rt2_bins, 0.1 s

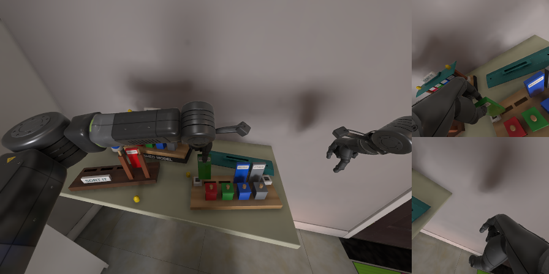R 498 -466 120, 0 0 -100, 95 -31 0, 37, tips 15 11 124, 15 83 126, 6 43 74, -10 40 66, -21 39 59. L 466 15 164, 0 0 -100, -100 -6 0, 0, tips 15 -37 124, 16 -59 125, 7 -45 63, -10 -42 56, -22 -42 51. Base. Camera 121 0 498, 81 2 -58, 3 -100 0

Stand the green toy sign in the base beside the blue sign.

0 128 128 128 128 128 128 157 128 128 128 128 128 128 128 128 128 128 128 128 128 128 128 130 110 124 128 128 128 255 128 128 128 128 128 128 128 128 128 128 128 128 128 128 128 128 128 128
